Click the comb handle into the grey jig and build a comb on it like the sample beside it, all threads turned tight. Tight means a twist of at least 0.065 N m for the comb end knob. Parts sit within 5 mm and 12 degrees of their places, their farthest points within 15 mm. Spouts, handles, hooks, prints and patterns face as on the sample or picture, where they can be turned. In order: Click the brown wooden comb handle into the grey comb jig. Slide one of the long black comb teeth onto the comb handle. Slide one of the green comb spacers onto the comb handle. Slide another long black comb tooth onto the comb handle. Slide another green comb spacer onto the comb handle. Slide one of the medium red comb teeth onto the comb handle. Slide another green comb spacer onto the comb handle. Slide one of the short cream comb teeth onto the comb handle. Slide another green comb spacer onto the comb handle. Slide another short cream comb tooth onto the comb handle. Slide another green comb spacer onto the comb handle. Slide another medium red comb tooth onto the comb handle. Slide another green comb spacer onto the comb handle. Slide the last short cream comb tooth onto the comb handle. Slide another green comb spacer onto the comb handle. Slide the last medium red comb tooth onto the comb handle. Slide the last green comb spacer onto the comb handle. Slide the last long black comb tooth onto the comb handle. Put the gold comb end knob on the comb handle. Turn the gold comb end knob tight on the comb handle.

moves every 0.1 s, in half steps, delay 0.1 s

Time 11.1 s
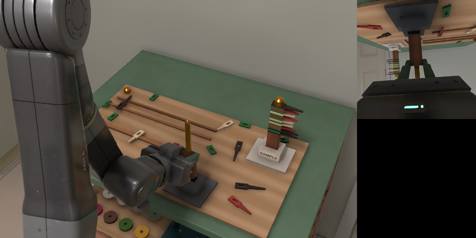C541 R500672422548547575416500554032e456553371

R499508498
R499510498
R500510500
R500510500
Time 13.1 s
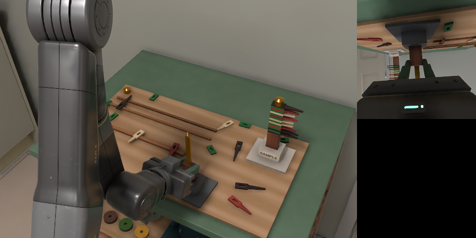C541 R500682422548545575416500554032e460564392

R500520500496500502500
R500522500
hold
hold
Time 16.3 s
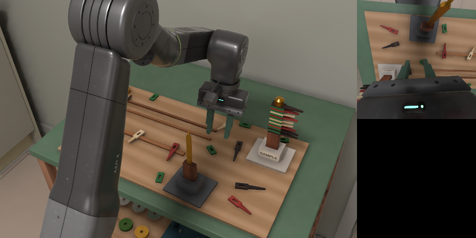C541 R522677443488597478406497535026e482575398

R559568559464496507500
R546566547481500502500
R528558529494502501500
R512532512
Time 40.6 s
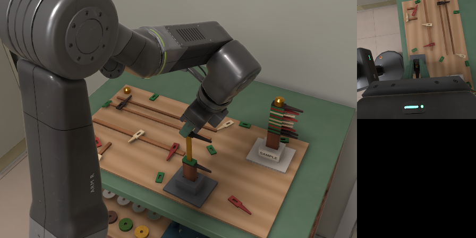C541 R499654422460588525554500584015e466549355

R497506499
R499506498
R499508498
R499508498
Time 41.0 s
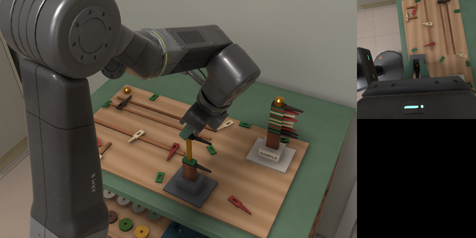C541 R499656422460588526554500584015e466550356

hold
hold
hold
R497526499
R498554501
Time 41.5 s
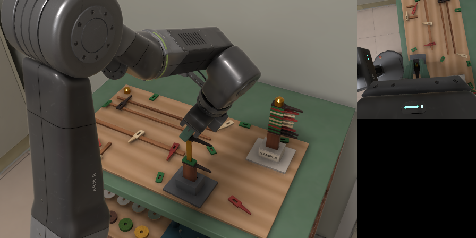C541 R499657422460588526554500584015e468550357

R500568500
R499570498
R499556498
R499536498500500500510
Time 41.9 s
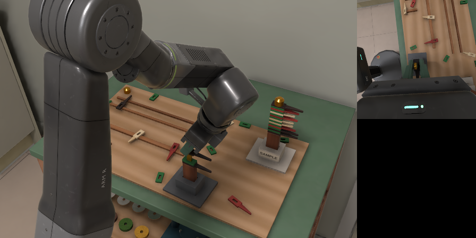C541 R499672422459588525554500584015e474554365

R497518499500500500509
R497504499
hold
hold
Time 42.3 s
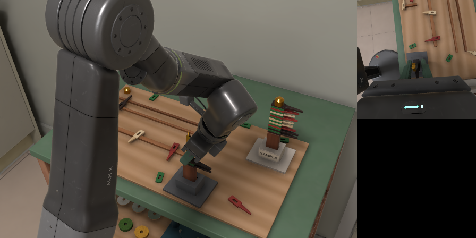C541 R499676422459588525554500584025e475555367

hold
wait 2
R499466498
R499432498
R497402499
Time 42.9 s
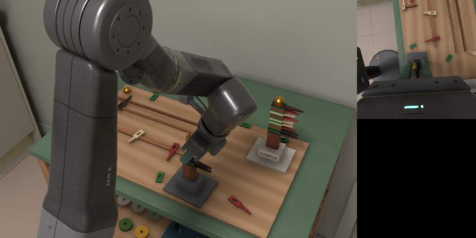C541 R499671422460588525554500584024e471552362

R496388506500500500519
R488394532
R480416562
R471458592
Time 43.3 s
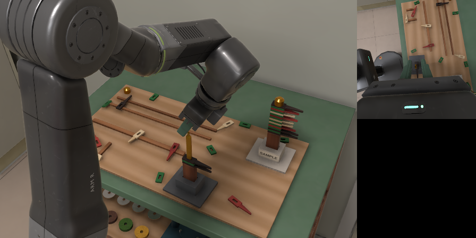C541 R497648427460588526554500584041e464549355

R465496612500500500500
R464516619
R463524618
R465530617
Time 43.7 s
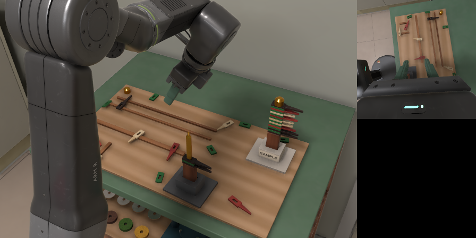C541 R490647451460588525554501584043e466554371

R465532617
R464530615
R464530615502502499500
R466530614
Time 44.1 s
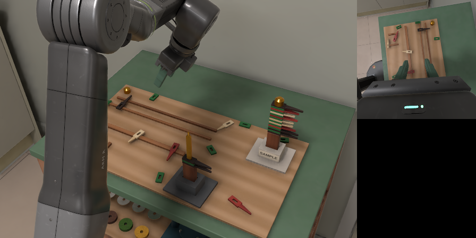C541 R483654477460588525554501584043e466564390

R466532614
R466536614
R466546610
R472568594
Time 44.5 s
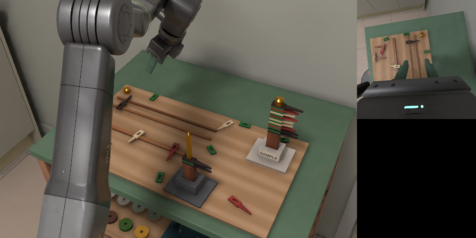C541 R475661502461588525554501584043e464580408

R478590573
R488608542
R495614518
R501596502
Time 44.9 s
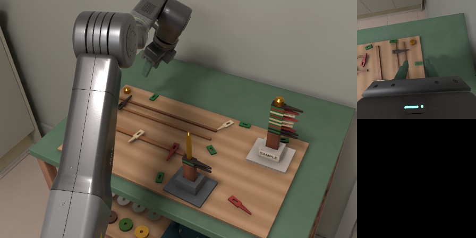C541 R471682516460588525554500584043e464595421

R501568497
R501534497
hold
R501500497
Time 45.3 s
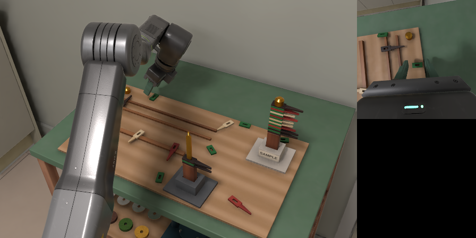C541 R471694516460588526554500584043e465599423

hold
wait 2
R501496497
hold
hold
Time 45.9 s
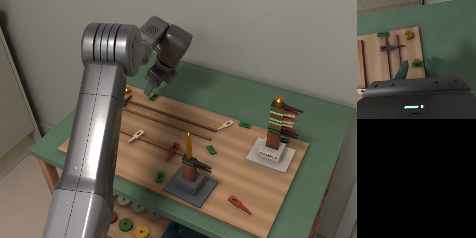C541 R471694516460588526554500584043e465599423

hold
R501514497
R501530497
R501532497500502500500
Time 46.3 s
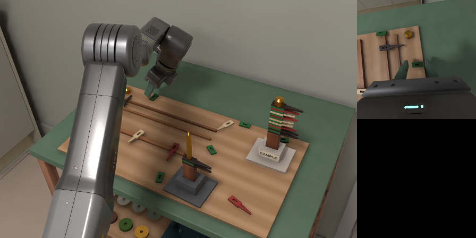C541 R471698516460588526554500584043e465601424

R501524497
R499512498
hold
hold
